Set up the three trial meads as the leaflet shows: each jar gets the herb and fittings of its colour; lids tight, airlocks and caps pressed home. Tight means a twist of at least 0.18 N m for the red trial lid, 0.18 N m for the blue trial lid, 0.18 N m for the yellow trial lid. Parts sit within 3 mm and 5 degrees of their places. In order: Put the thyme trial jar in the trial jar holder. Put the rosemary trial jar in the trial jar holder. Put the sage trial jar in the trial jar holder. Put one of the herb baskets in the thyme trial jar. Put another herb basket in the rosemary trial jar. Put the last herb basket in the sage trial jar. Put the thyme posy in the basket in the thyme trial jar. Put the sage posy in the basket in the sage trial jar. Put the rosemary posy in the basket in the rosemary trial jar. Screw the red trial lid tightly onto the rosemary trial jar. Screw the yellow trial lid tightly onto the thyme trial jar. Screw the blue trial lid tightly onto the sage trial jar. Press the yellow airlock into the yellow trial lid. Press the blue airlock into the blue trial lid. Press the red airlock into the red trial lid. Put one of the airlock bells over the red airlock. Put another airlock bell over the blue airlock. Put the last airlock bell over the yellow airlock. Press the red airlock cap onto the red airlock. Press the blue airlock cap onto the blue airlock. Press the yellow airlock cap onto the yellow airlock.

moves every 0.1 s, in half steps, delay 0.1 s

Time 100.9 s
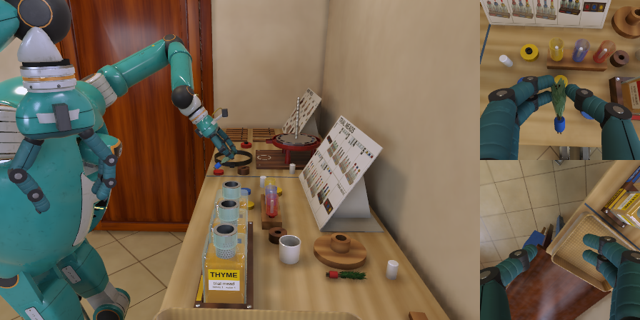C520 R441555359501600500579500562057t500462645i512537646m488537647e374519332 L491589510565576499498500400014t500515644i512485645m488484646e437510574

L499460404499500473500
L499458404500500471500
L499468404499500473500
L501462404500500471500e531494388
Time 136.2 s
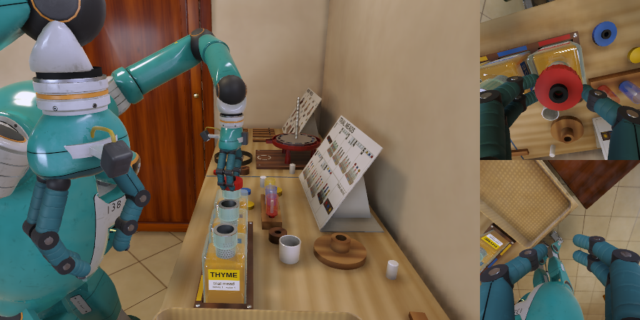C520 R463555326500600500434500424031t500475645i512524646m488524646e394512302 L494590457500600500532500595049t500533645i512467646m488467646e469507522

L500500500500580500500
L500500500500588500500
L500502500500590500500
L500502500500588500500
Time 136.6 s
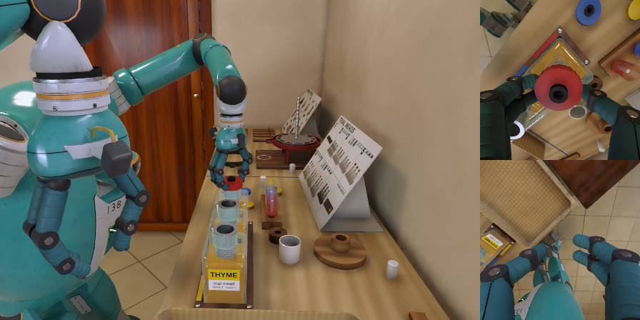C520 R463555326500600500434500424031t500475645i512524646m488524646e394512302 L494590456500600500584500554049t500533645i512467646m488467646e471511524

L500502500500588500500
L500502502500590498500
L500502502500588498500
L500502502500588498500
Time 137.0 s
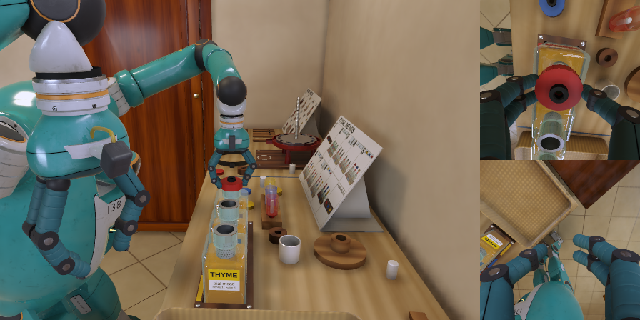C520 R463555326500600500434500424031t500475645i512524646m488524646e394512302 L494590456500600500600500499049t500533645i512467646m488468646e471514525

L502502502500588498500i500523494m500521495
L502502502500590500500
L502502502500590500500
L502502502500588498500
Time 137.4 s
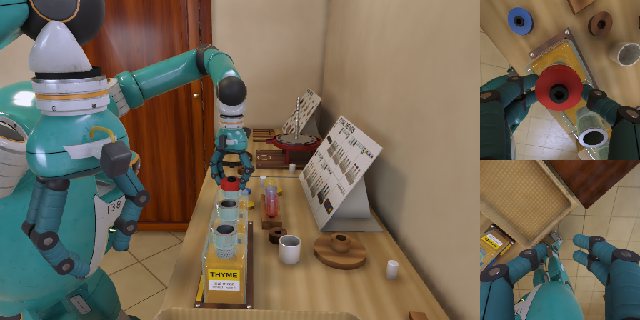C520 R463555326500600500434500424031t500475645i512524646m488524646e394512302 L494591456499600500578500437049t500533645i512467646m488468646e472518526

L502502502498588498500
L502502500498590498500
L504502503500590498500
L504502501500588498500
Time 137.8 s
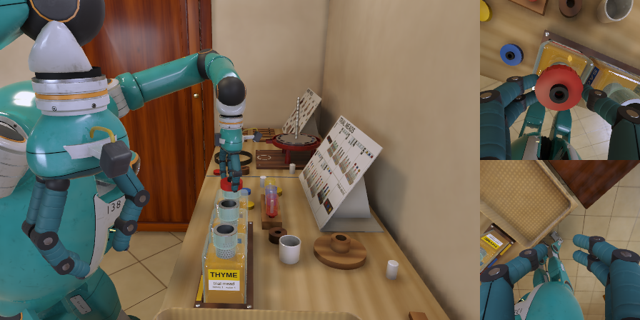C520 R463555326500600500434500424031t500475645i512524646m488524646e394512302 L493591456500600500513500401049t500533645i512467646m488468646e473522527

L504504501500588500500
L502504500500590500500
L502502502498590500500
L502502502498588500500
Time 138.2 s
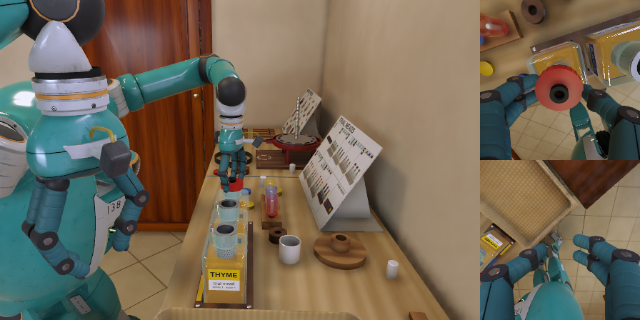C520 R463555326500600500434500424031t500475645i512524646m488524646e394512302 L493591456500600500456500410049t500533645i512467646m488468646e474525527

L504504501500588498500
L504504501500588498500
L502504500500588500500
L502504500500590500500
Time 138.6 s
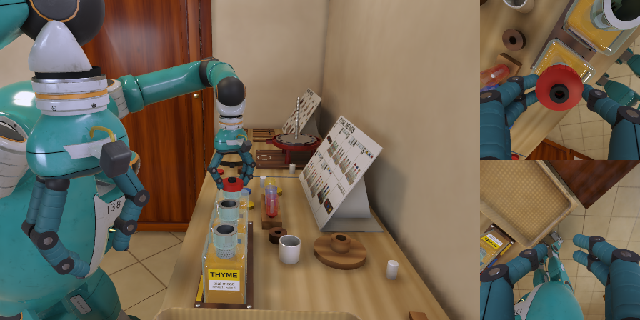C520 R463555326500600500434500424031t500475645i512524646m488524646e394512302 L494591457501600500410501456049t500533645i512467646m488468646e474528528

L502504500500590500500
L502504498500588500500
L504502499500588500500
L504502499498590500500
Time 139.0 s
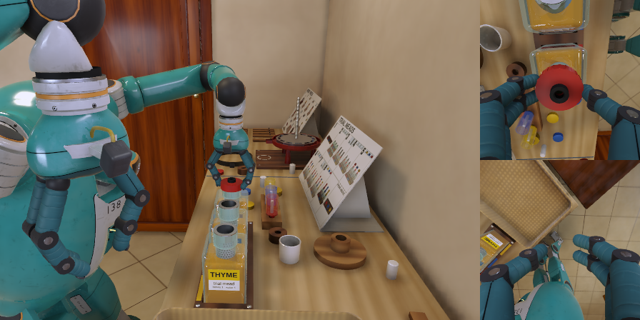C520 R463555326500600500434500424031t500475645i512524646m488524646e394512302 L494591457500600500404500529049t500533645i512467646m488468646e475531528

L502504498498590500500
L502504498500588500500
L502504498500584498500
L502504498500552498500
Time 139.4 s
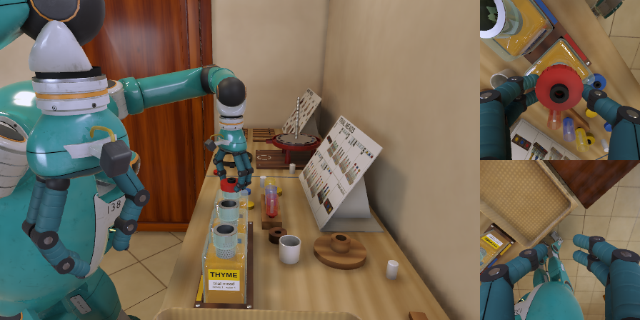C520 R463555326500600500434500424031t500475645i512524646m488524646e394512302 L494591457500600500436500577049t500533645i512467646m488468646e475533529

L502504498500518500500
hold
hold
L500500500500500500500
hold
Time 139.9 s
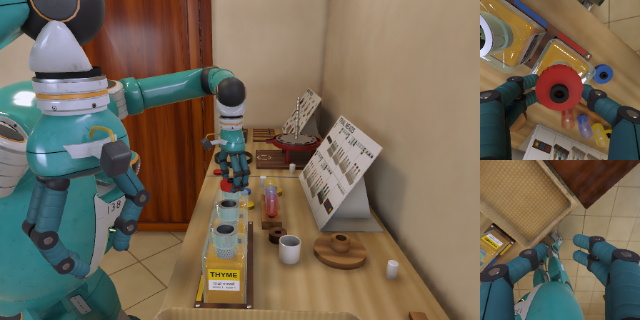C520 R463555326500600500434500424031t500475645i512524646m488524646e394512302 L494591457500600500450500586049t500533645i512467646m488468646e475534529

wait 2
Lt500476493i500519495m500517496
Lt500490498i500508499m500507499
Lt500501500i500499500m500499500
Lt500502500i500498500m500498500
Lt500503500i500497500m500497500
Lt500503500i500496500m500496500
Lt500508500i500492500m500492500
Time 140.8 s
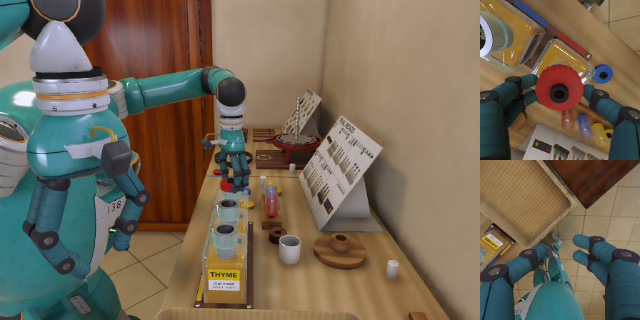C520 R463555326500600500434500424031t500475645i512524646m488524646e394512302 L494591457500600500449500586056t500537645i512464646m488465646e475534529

Lt500507500i500494500
Lt500505500m500495500
hold
L500500500500496500500
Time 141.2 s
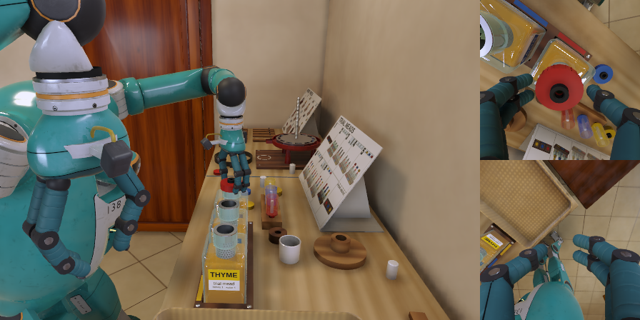C520 R463555326500600500434500424031t500475645i512524646m488524646e394512302 L494591457500600500449500586068t500543645i512458646m488458646e475534529

L502502500500464500500
L502504498500422500500
L500504498500398500500
L500502500500392502500
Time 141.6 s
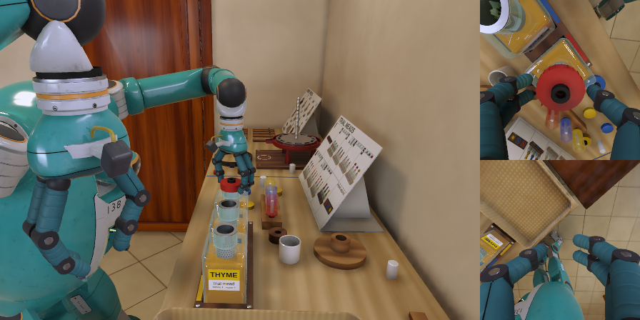C520 R463555326500600500434500424031t500475645i512524646m488524646e394512302 L494592457501600500421500561068t500543645i512458646m488458646e475534529

L500500500500392502500e498488502
L500500500500392500500
L500500500500392500500
L500500500500392500500
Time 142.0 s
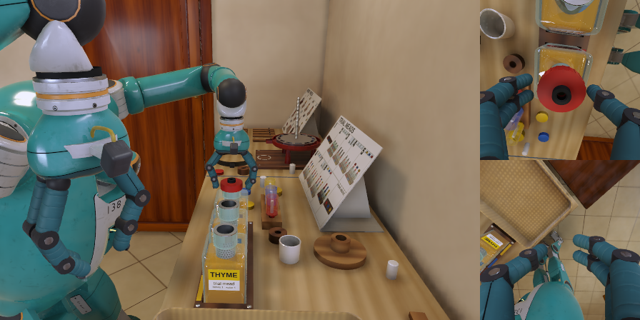C520 R463555326500600500434500424031t500475645i512524646m488524646e394512302 L494592457500600500401500484068t500543645i512458646m488458646e475532528

L500500500500392500500e498486500
L500500500500392502500
L500500500500392502500
L500500500500392500500
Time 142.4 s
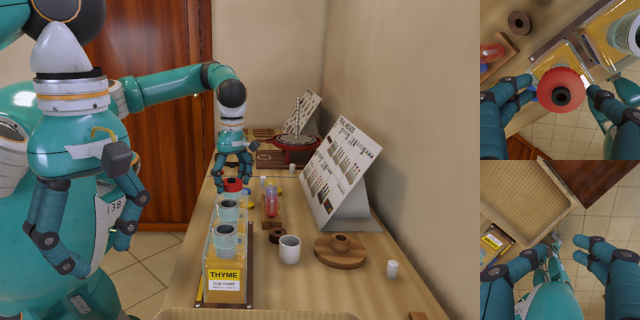C520 R463555326500600500434500424031t500475645i512524646m488524646e394512302 L494592457500600500453500412068t500543645i512458646m488458646e475530528

L500500500500394500500
L500500500500394500500e496484499
L500500500500392500500
L500498500500392500500
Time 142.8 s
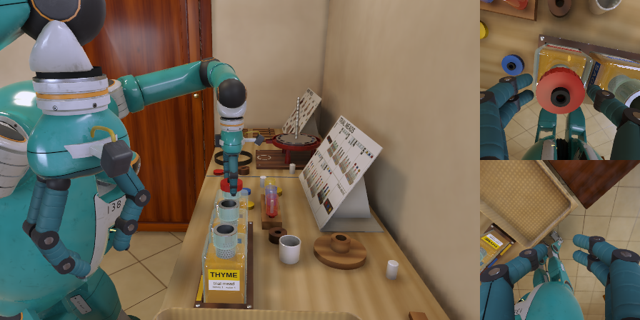C520 R463555326500600500434500424031t500475645i512524646m488524646e394512302 L494592457501600500532500405068t500543645i512458646m488458646e474527528

L500502500500394502500
L500500500500392500500
L500500500500392500500e498484498
L500500500500392500500
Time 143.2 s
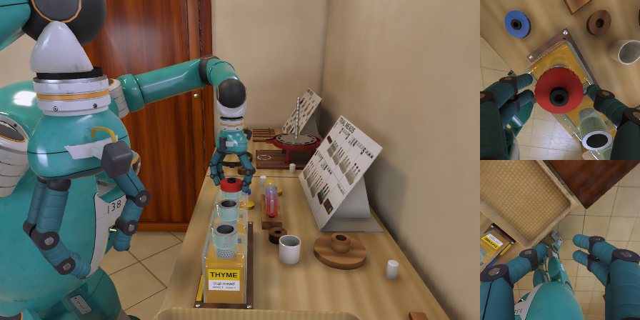C520 R463555326500600500434500424031t500475645i512524646m488524646e394512302 L494592457501600500586499448068t500543645i512458646m488458646e474526528

L500500500500392502500
L500498500500392502500
L500500500500392500500
L500500500500392500500e495480497
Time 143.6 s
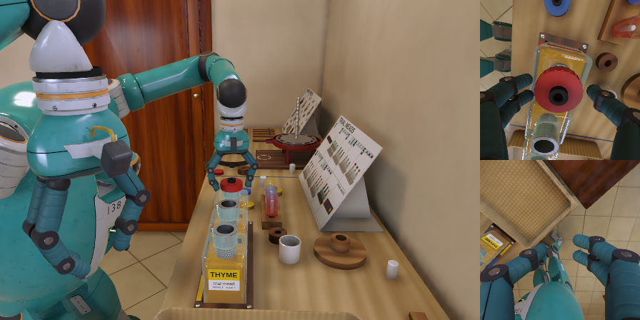C520 R463555326500600500434500424031t500475645i512524646m488524646e394512302 L494592457500600500597500526068t500543645i512458646m488458646e474523527

L500500500500392500500
L500500500500392500500
L500502500500392502500
L500500500500394502500
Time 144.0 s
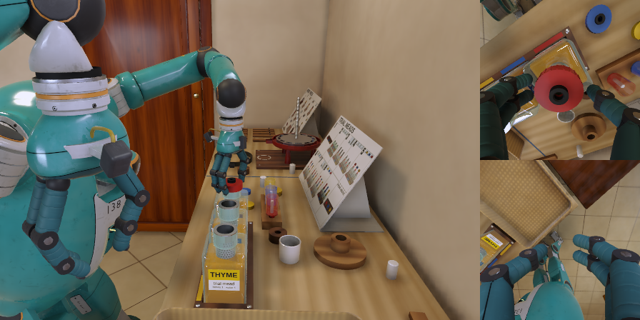C520 R463555326500600500434500424031t500475645i512524646m488524646e394512302 L494592457501600500548500588068t500543645i512458646m488458646e473520527

L500500500500428500500
L500500500500472500500
hold
L500500500500500500500
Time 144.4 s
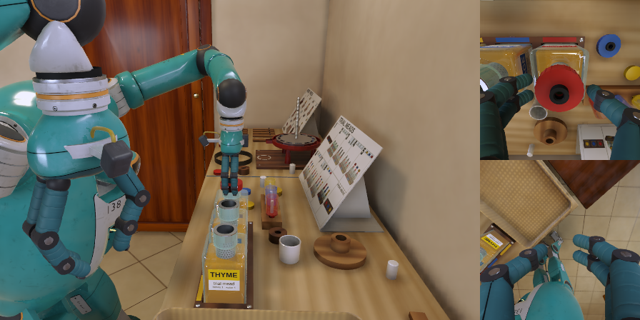C520 R463555326500600500434500424031t500475645i512524646m488524646e394512302 L494592457500600500507500600068t500543645i512458646m488458646e473518526

hold
Lt500497500i500503500m500503500
Lt500489500i500511500m500511500
Lt500488500i500512500m500512500
Lt500498500i500502500m500502500
Lt500489498i500508499m500508499
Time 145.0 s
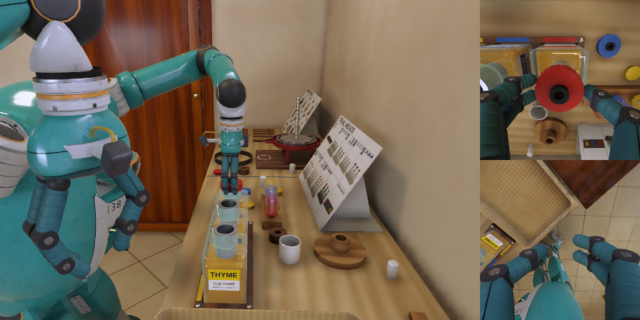C520 R463555326500600500434500424031t500475645i512524646m488524646e394512302 L494592457500600500507500600054t500536646i512465646m488465647e473518526

Lt500476493i500518496m500517496
L500502500t500466488i500526493m500526493
hold
Lt500467488i500527493m500526493
hold
L498502500
Lt500468489i500526493m500525493
L498502500500502500500
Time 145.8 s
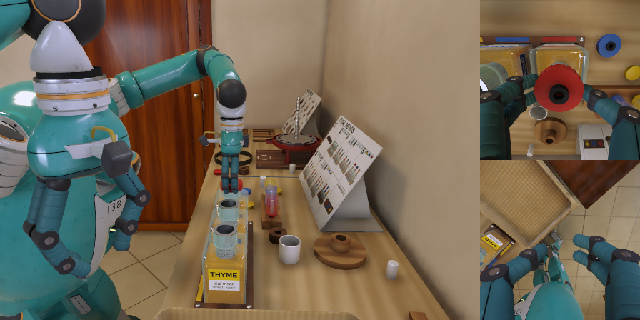C520 R463555326500600500434500424031t500475645i512524646m488524646e394512302 L494592457500600500507500600049t500533645i512467646m488468646e473519526

L500502500500530500500
L500502500500566500500
L498502500500584500500
L498502500500590500500t500469490m500524494
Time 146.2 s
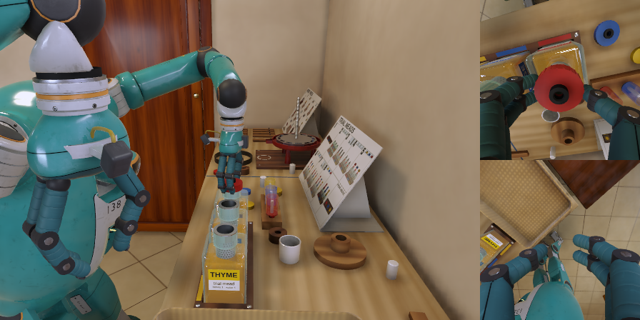C520 R463555326500600500434500424031t500475645i512524646m488524646e394512302 L494592456500600499545500589049t500533645i512467646m488468646e473521527

L498502502500590500500
L500502502500590498500
L500500502502590498500
L500500502502590498500
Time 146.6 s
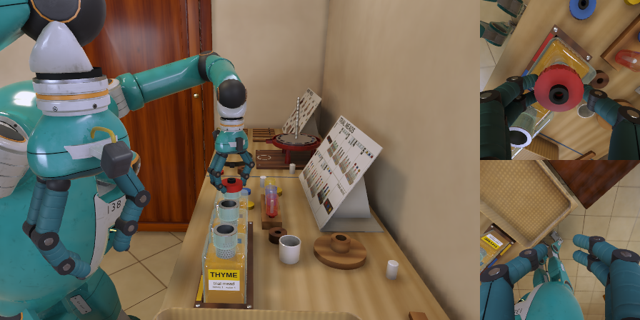C520 R463555326500600500434500424031t500475645i512524646m488524646e394512302 L494592456500600499587500549049t500533645i512467646m488468646e473523527

L500502502500588500500
L499502504500588500500
L499502504500590498500
L502502502500590498500
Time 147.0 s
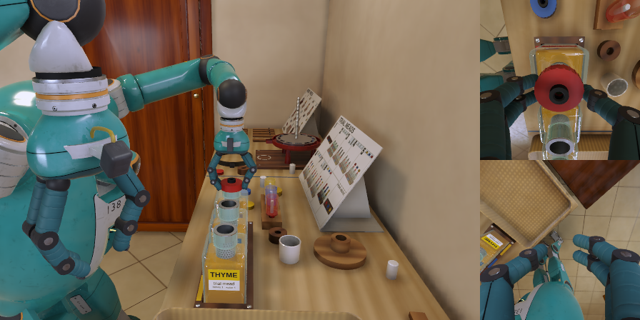C520 R463555326500600500434500424031t500475645i512524646m488524646e394512302 L494592456500600499597500476049t500533645i512467646m488468646e474526528

L502504502500588498500t500470490i500525494
L502502502500588498500
L504502503500588498500
L504502503500590498500
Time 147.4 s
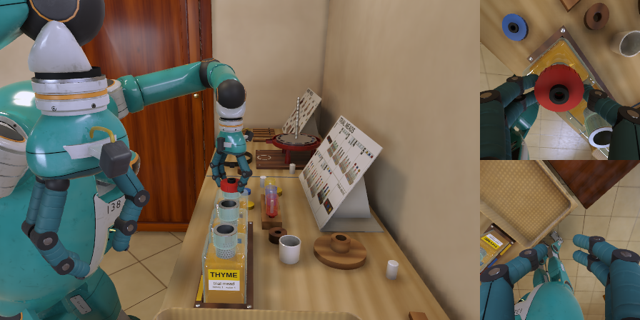C520 R463555326500600500434500424031t500475645i512524646m488524646e394512302 L493592456500600500561500421049t500533645i512467646m488468646e475529528

L504502503500590498500
L504502503500590498500
L505502503500590498500
L505502503500588498500
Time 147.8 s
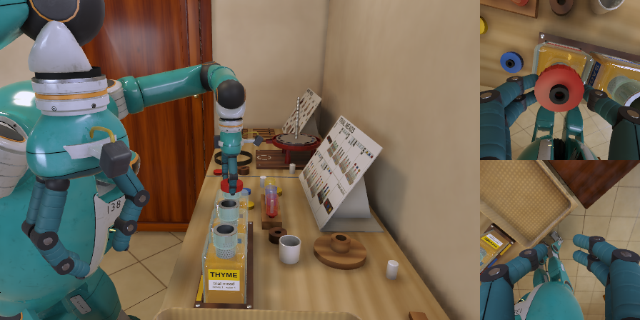C520 R463555326500600500434500424031t500475645i512524646m488524646e394512302 L493592456500600500498500400049t500533645i512467646m488468646e475531528

L504502503498588500500
L504502503498584500500
L504502501500574498500
L504502501500560498500
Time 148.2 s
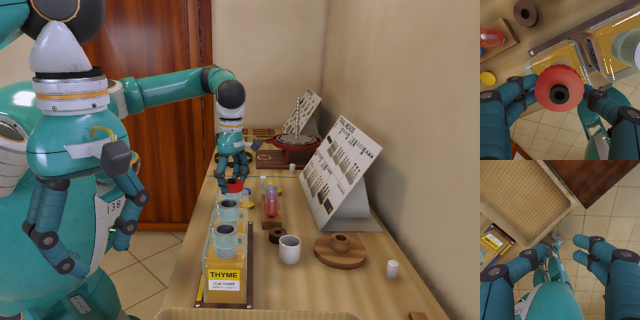C520 R463555326500600500434500424031t500475645i512524646m488524646e394512302 L493593457500600500441500419049t500533645i512467646m488468646e475534528

L504504501498546500500
L504502501498536500500
L504502499500530500500
L504504499500528500500
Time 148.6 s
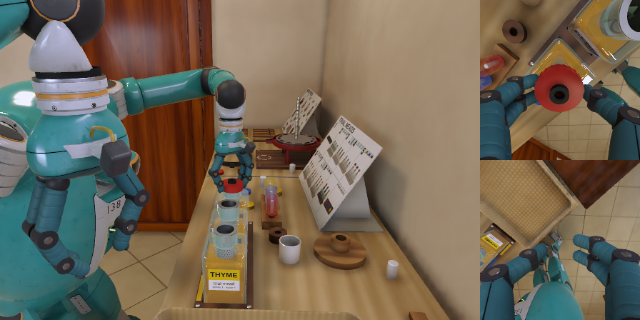C520 R463555326500600500434500424031t500475645i512524646m488524646e394512302 L493593457500600500421500438049t500533645i512467646m488468646e475534529

L504504499500528500500
L504504499500528500500
L504502499500526500500
L504502499498526500500
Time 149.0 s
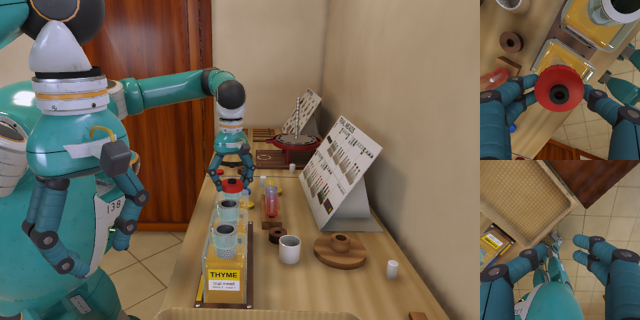C520 R463555326500600500434500424031t500475645i512524646m488524646e394512302 L493593457500600500410500456049t500533645i512467646m488468646e475535529

L502502498498528500500
L502502498500528500500
L502504498500526500500
L504504499500526500500
